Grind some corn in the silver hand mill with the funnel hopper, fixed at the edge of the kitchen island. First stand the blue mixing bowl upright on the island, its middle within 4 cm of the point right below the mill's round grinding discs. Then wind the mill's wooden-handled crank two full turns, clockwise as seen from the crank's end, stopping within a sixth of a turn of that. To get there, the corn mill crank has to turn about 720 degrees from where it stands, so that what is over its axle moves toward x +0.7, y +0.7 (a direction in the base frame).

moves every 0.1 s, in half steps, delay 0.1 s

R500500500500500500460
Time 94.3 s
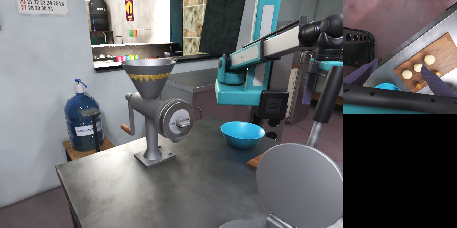C521 R630568433500600500486500401128e626505456

R492502506497500497460
R478504515497498493460
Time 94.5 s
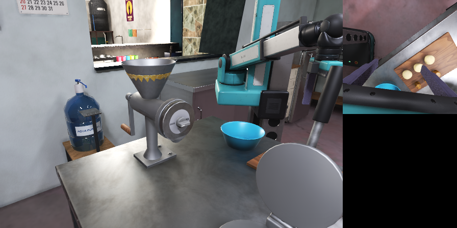C521 R630568433500600500486500401128e626505456

R461506529493496485460
R445510540488494479462
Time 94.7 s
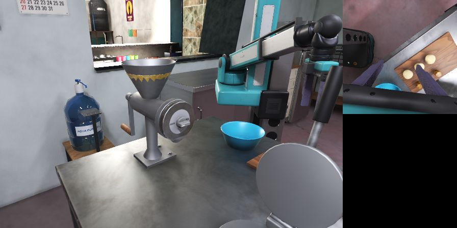C521 R627568435504600498487499401088e623505459

R434514548484492474500
R427514553485492471500
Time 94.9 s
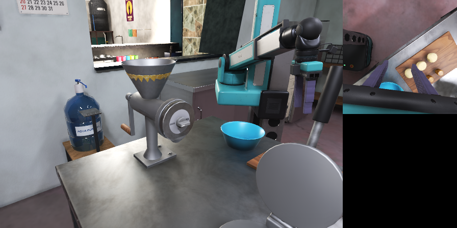C521 R621570439512599493489495401060e613507466

R426514555486492470500
R424516556485492471500
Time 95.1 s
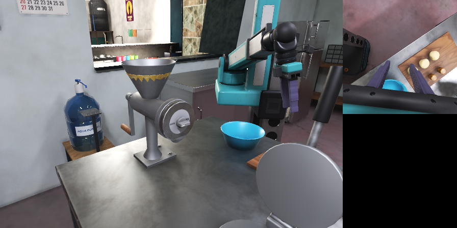C521 R615571444520597489491491401059e601510475

R424516556485492471500
R426516557483492470500
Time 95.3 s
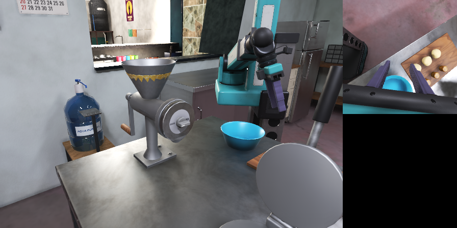C521 R605573451534593483493485401059e588514484

R424516556483492470500
R424516556485492471500
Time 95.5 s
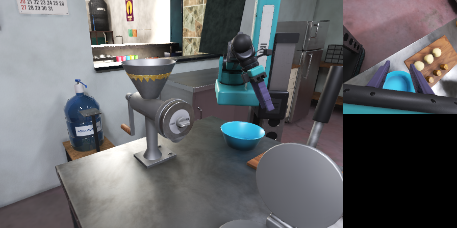C521 R597574457545587479494479402059e575519493

R424516556487492472500
R424518556486490470500
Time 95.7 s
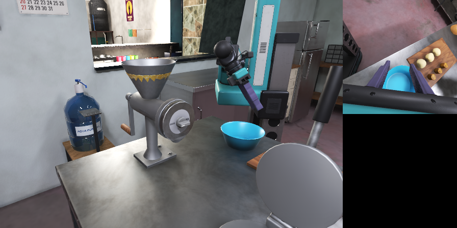C521 R589576463554580475494474404059e563524501

R429520552486492473500
R438520547487492477500
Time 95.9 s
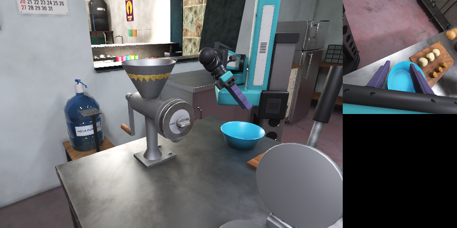C521 R581578469564572473494470405059e551530507

R455520534491494482500
R472520520494496487500
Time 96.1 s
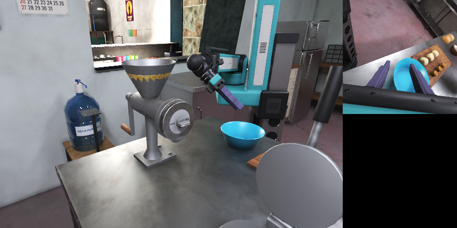C521 R575580473570565471494466406059e542536513

R486516508497498493500
hold
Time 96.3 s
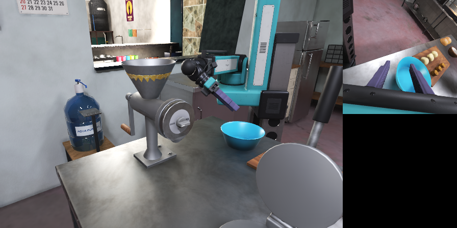C521 R573582475574561471493464407059e536540515

hold
R502502499
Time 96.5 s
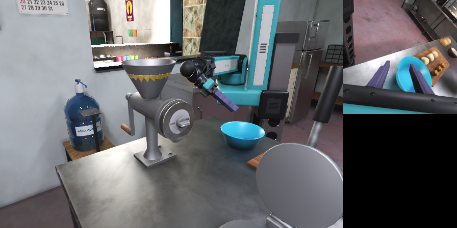C521 R572583475574561471493464407059e535542515

R505516493
R510532487
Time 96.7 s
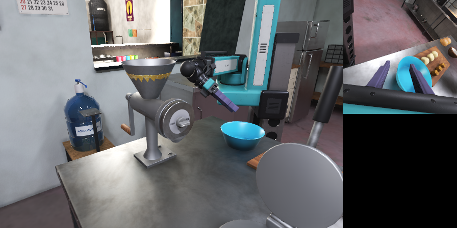C521 R573583475574561471493464407059e536542515

R518548481
R521556475
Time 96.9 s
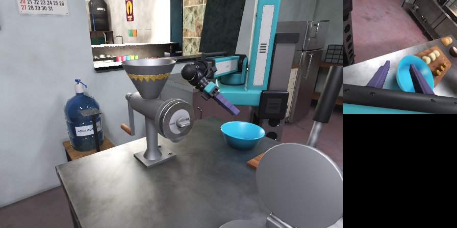C521 R574587473574561471493464407059e536544514

R521556478
R518546481
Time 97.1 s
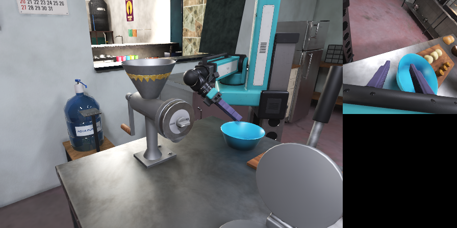C521 R577593470574561471493464407059e538549512

R514532486
R508522491
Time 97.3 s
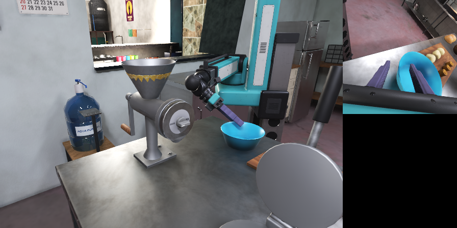C521 R578598468574561471493464407059e540554510

R503512495
hold
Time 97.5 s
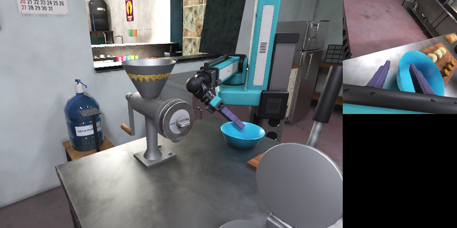C521 R579600468574561471493464407059e541556509

hold
hold
R498500501500500500460
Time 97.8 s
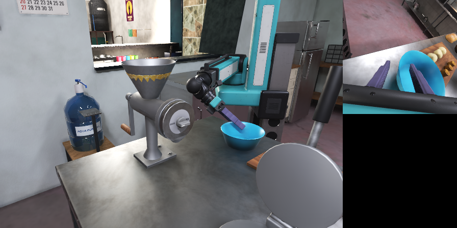C521 R579600467574561471493464407059e541556509

R498500501500500500460
R500498500500500500460
R500498500
hold
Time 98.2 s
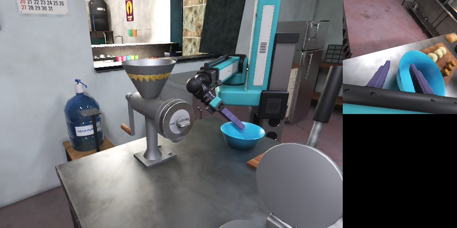C521 R579600468574561471493464407059e541556509

R500500500500500500460
R500500500500500500479
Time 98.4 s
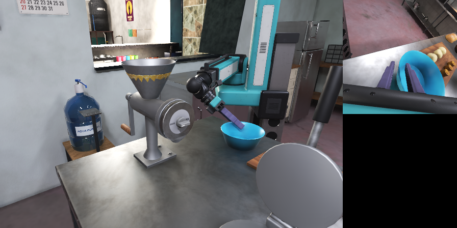C521 R579600467574561471493464407021e541556509

hold
hold
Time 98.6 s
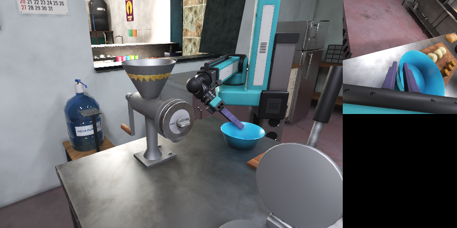C521 R579600467574561471493464407019e541556509

hold
hold
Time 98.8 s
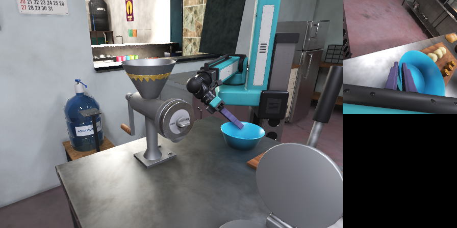C521 R579600467574561471493464407008e541556509

hold
R495492497
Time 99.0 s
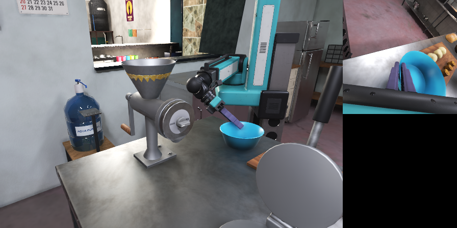C521 R579600467573561471493464407007e541556509

R488480489502502499500
R477470475500510500500
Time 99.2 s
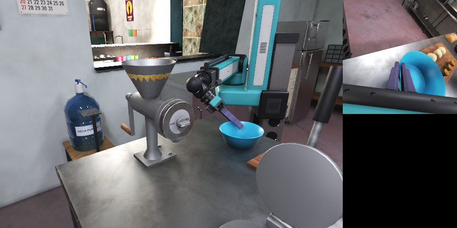C521 R579599467574561471493464407007e541555509

R463468458500522500500
R456474445500530500500
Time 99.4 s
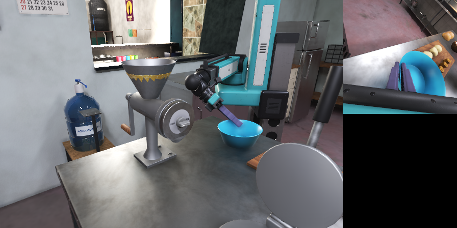C521 R576596464572562468489464407007e539553507

R453484438497534500500
R454490437497536500500
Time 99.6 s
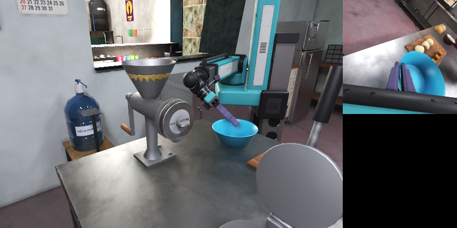C521 R571593458568562460478465409007e537550507

R454494437500538500500
R452496434500538500500
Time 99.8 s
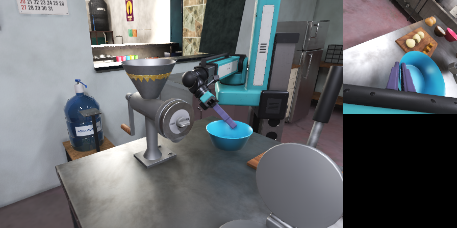C521 R566593451562561451466465413007e536550506

R450500432498538501500
R450502432498538501500
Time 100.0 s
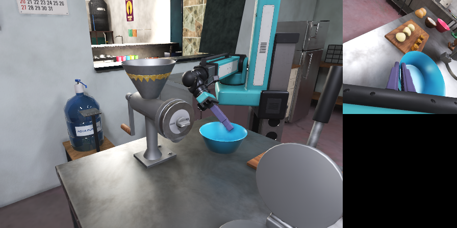C521 R561592444555561443455465418007e536549505

R449502430498536501500
R448502429498536501500
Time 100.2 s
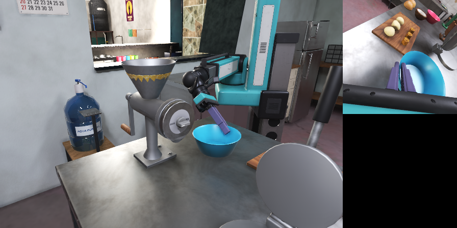C521 R556593437547561436444465425007e536550503

R445504429498538501500
R445504429498538501500
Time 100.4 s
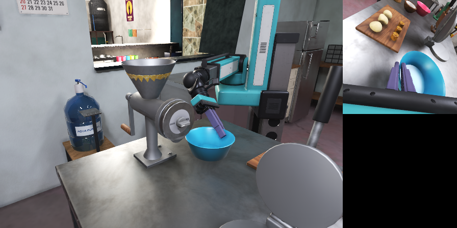C521 R550593429538561431435464433007e536550500

R444506427498538501500
R441508427500536500500
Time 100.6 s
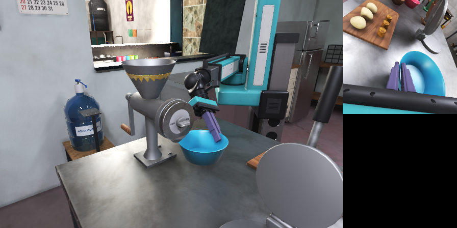C521 R544593421528561426426464442007e537550496

R435508426500532500500
R435508432498524501500
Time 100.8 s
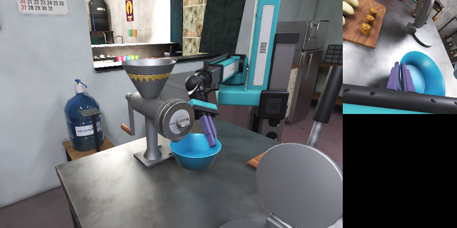C521 R538594413519561423420465452007e537551490

R439508444498512501500
R450508460
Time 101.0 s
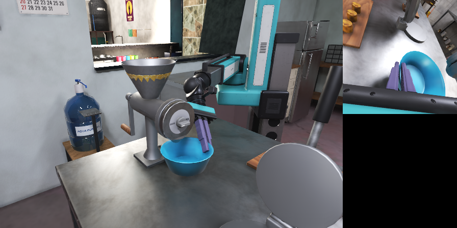C521 R531595406513561422416465458007e535552484

R463506473
R480504485
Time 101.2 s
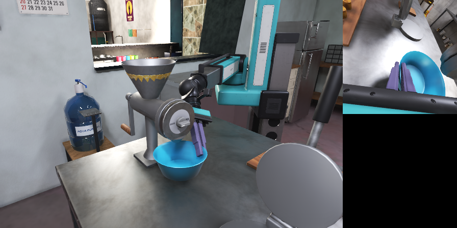C521 R526596402513561422416465459007e531553480

hold
R498500501
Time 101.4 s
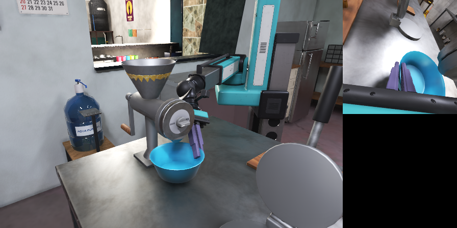C521 R525597401512561422416464459007e529553478

hold
hold
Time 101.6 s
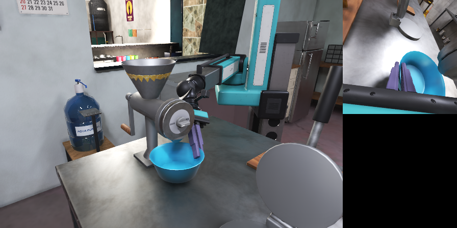C521 R525597401512561422416464459007e529553478

R500508500
R500514500
